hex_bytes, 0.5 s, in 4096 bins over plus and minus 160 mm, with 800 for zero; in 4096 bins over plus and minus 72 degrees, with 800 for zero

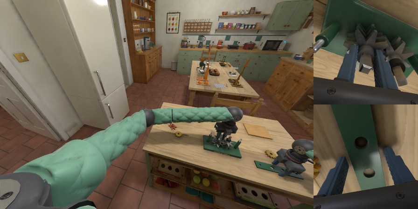R 718 686 292, 0 100 0, -29 0 -96, 57. L 426 605 457, 0 100 0, 99 0 -11, 25. Base. Camera 1499, 0 58 81, 100 1 0

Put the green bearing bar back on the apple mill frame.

7FD7FA80180C806800B1B7FB8028078008008009E7800800800
